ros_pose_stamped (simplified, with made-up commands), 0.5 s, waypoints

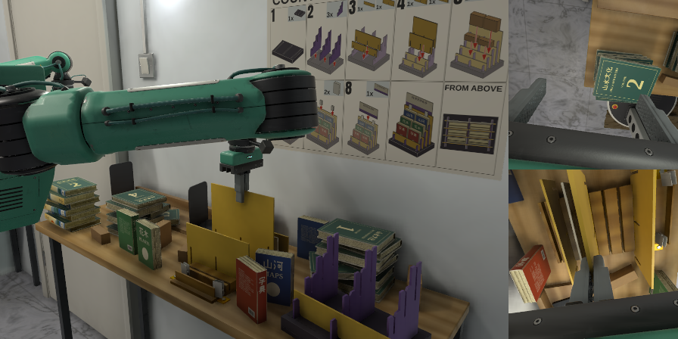R 556 -234 968, -1 2 -100, -100 -6 1, 3. L 442 491 1096, 1 0 -100, 0 -100 0, 110. Base. Camera -147 -945 1283, 70 67 -24, 69 -73 -1
right_pose: {position: {x: 0.5559, y: -0.2337, z: 0.9679}, orientation: {x: -0.729, y: 0.685, z: 0.009, w: 0.004}}
right_gripper: {position: 0.0026}
left_pose: {position: {x: 0.4423, y: 0.4905, z: 1.0959}, orientation: {x: 1.000, y: 0.000, z: 0.005, w: 0.001}}
left_gripper: {position: 0.1100}
base: {forward: 0.0000, left: 0.0000, turn_left: 0.000}

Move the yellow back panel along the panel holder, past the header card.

right_pose: {position: {x: 0.5562, y: -0.2342, z: 0.9647}, orientation: {x: -0.726, y: 0.688, z: 0.010, w: 0.001}}
right_gripper: {position: 0.0003}
left_pose: {position: {x: 0.4424, y: 0.4900, z: 1.0961}, orientation: {x: 1.000, y: 0.001, z: 0.001, w: 0.001}}
base: {forward: 0.0002, left: -0.0001, turn_left: 0.000}
